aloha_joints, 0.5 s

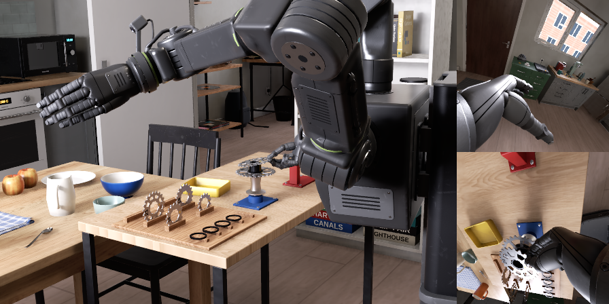R joints 116 110 -121 107 104 -50 141, 440 -474 125, 86 47 -19, -15 -11 -98, 0, tips 14 34 104, 19 43 105, 6 42 104, -9 36 47, -18 35 43. L joints 18 133 1 133 63 -71 169, 451 406 424, 89 4 -45, 4 -100 0, 81, tips 13 10 103, 18 -89 104, 3 -89 105, -11 -90 102, -24 -88 86. Torso joints 692. Base. Camera -186 1182 567, 41 -88 -23, -91 -41 -3
[0.321, 2.324, 0.011, 2.324, 1.103, -1.231, 2.954, 1.00, 0.013, 0.010, 0.103, 0.018, -0.089, 0.104, 0.003, -0.089, 0.105, -0.011, -0.090, 0.102, -0.024, -0.088, 0.086, 2.022, 1.914, -2.108, 1.873, 1.811, -0.873, 2.465, 0.00, 0.014, 0.034, 0.104, 0.019, 0.043, 0.105, 0.006, 0.042, 0.104, -0.009, 0.036, 0.047, -0.018, 0.035, 0.043, 0.692, 0.000, 0.000, 0.000]

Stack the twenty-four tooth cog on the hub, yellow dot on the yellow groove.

[0.323, 2.324, 0.010, 2.325, 1.104, -1.232, 2.953, 1.00, 0.013, 0.010, 0.103, 0.018, -0.089, 0.104, 0.003, -0.089, 0.105, -0.011, -0.090, 0.102, -0.024, -0.088, 0.086, 2.049, 1.953, -2.173, 1.859, 1.892, -0.794, 2.351, 0.00, 0.018, 0.063, 0.088, 0.016, 0.028, 0.097, 0.004, 0.029, 0.096, -0.009, 0.036, 0.047, -0.018, 0.035, 0.043, 0.692, 0.000, 0.000, 0.000]
